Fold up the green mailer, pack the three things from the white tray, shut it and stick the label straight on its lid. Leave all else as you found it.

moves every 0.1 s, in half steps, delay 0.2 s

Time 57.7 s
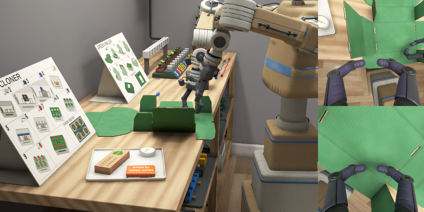C516 R533639702485598490445500584020t500482632i500519633e554543755 L534610647468593518512485598025t500521630i500480631e556527585

R510536500 L527602486498500508500
R504530502 L513600491500500507500
R504516502 L502580496
L495560496499500503500
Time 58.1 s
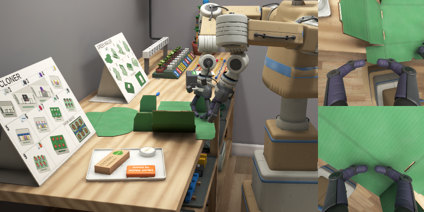C516 R539646701488599492445500584014t500485629i500515630e554547752 L543629643463591517512487598025t500521630i500480631e552540587

L493530500
Rt500499502
Rt500499503i500499503
hold
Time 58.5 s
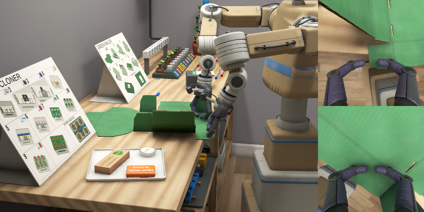C516 R539646701488599492445500584014t500485628i500516629e554548752 L541640642461591517512487598025t500521630i500480631e552553585

R504512502 L504500502503500501500
R504514502t500498504i500499504 L506508505516506502500e528522442
R504516502 L508518509528512503500
L506522505532516505500
R506518501 L503522501533516506500
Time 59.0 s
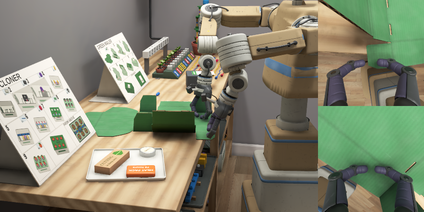C516 R539646701488599492445500584014t500485629i500515629e554547752 L542641643461590522514482597025t500521630i500479631e555555580

Rt500498505i500499505 L499518503534514504500
L499514506531514503500
Rt500497505 L500504510521510503500
L501500516510506500500
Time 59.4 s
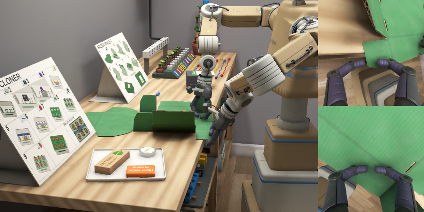C516 R539646701488599492445500584013t500485629i500515629e554548752 L543647644463581546525461589026t500521630i500479631e572567560

L501498523503502501500
Rt500496505i500500505 L504496524498498501500
L505488521491496501500
L503480515486494500500t500501500
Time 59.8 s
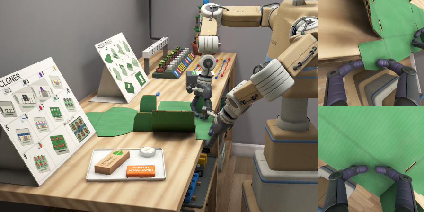C516 R539646701488599492445500584013t500485629i500515630e554547752 L543647647465576555529453583026t500521630i500478631e575569558

L501476512481490501500i500501499
L500470510477488501500
Rt500496506 L501462516476488500500
L500458524478490496500
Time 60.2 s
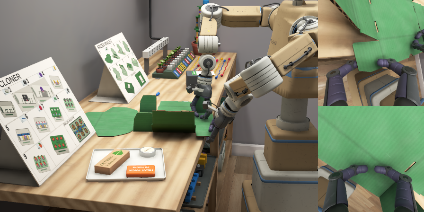C516 R539646701488599492445500584013t500485629i500515630e554547752 L544644650462580546525461589027t500522630i500478631e568567564

Rt500495506 L496458529484494494500i500502499
Ri500501505 L495462532491496494500
L496466537496498493500i500502499
L498474543498500494500
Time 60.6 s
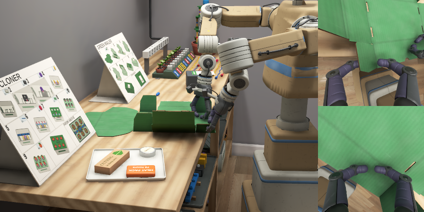C516 R539646701488599492445500584013t500485630i500515630e554547752 L543636654461587532519473595028t500522630i500478631e553556584

L497484548498500494500i500502499
Ri500501506 L498490550498500494500
L499498549500500493500i500502499e494490548
Re500510493 L500508546500500493500e495502542
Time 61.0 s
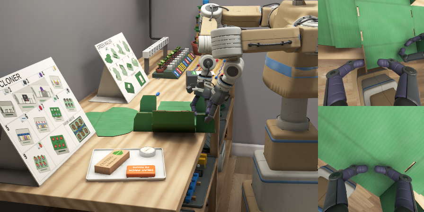C516 R539646701488599492445500584013t500485630i500515630e554547752 L542631663465589530517474595027t500522630i500479630e549549596

Rt500495505i500502505 L500518539
L502528528i500502500
Ri500503505 L502532518
L502530513
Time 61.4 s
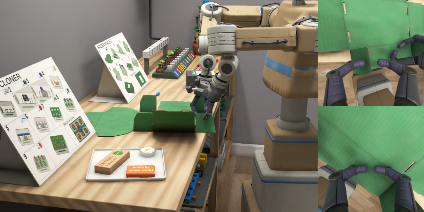C516 R539646702488599492445500584013t500485630i500514630e554546751 L542633673469590530515474595026t500522630i500479630e547550605

L502528511i500499501
Ri500504506 L503526508
L502516503i500498502
hold
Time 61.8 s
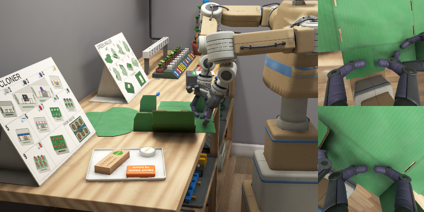C516 R539646702488599492445500584013t500485630i500514630e554546751 L542640676469590530515474595024t500522630i500481629e547556609

Rt500495504 Li500497502
Ri500505505
hold
L502498499i500496502
Rt500496505i500506506 L502484492
R506514501 L499468481i500496502
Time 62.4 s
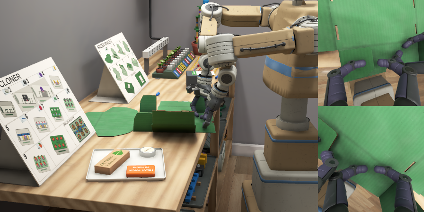C516 R539646702488599492445500584013t500484629i500514630e554547751 L542643677469590530515474595025t500522630i500481630e548557609

R506492501 L500462471i500497501
R498470501 L499466467
R460462505497500507500t500497502i500505504 L501472463i500499500
R422468510492500513500t500502498i500498498 L501478458498500501500i500501499
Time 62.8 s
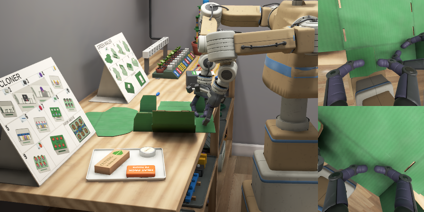C516 R540645701489599492445500584016t500483632i500516632e554546751 L541638673469590530515474595028t500522630i500477632e548553605

R415484510490500514500t500504496i500496495 L500488468491498501500i500502499
R451494507 L500496486i500502499
R488498503
Ri500499499 L503498501
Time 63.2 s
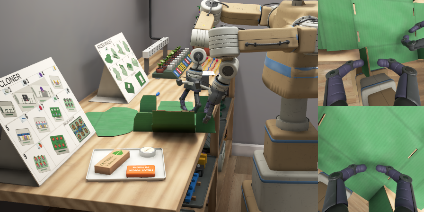C516 R525639702482598488445500583018t500483632i500518633e554543755 L541633665468591528515476596028t500522630i500477631e548549599

hold
hold
R479498505498500504500 L501496494496498501500
R445498508494500509500 L500496486488496501500
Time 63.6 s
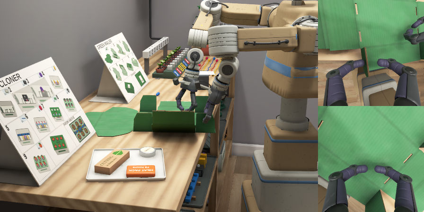C516 R524639703481597487445500583014t500485630i500515631e554543755 L541633664468591526515477596028t500522630i500478631e548549599

R441510509493500512500 L493498483481490511500e493472558
R460526508494500509500 L484498484476486529500e496456612
R483534504 L483496490478488535500e506460626
R497532502 L485494496484492530500e515470608
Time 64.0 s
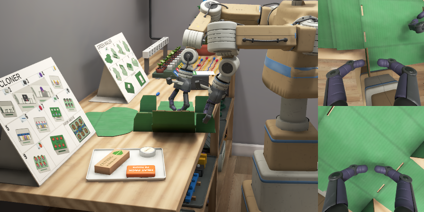C516 R514640704476596485445500583014t500485630i500515631e554545756 L540633661465592518511485598027t500522630i500478631e547545605

R502524499 L491496497490496521500e515486575
L496498498497498509500e507498532
Rt500499502i500500502
hold
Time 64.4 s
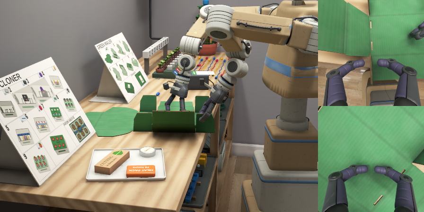C516 R511646704474595483445500583013t500485628i500515629e554549755 L536632660445583504507500600027t500522630i500478631e550538628

Rt500499503i500500503
R504512499
Rt500499504i500501504 Lt500496500i500505500
R504516499t500498504
R504518499 L502498499t500496500i500505500e502490503
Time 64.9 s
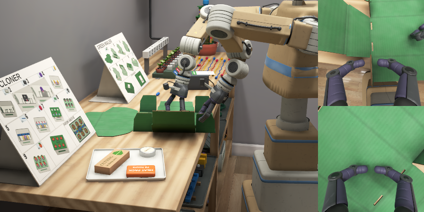C516 R511646704474595483445500583013t500485628i500515629e554549755 L535633660444583504506500600027t500522630i500478631e550538628

Rt500498505i500501505 Lt500497500i500505500
Rt500497505 Li500505500
Lt500497500i500505500
Rt500497505 Lt500497500i500505500
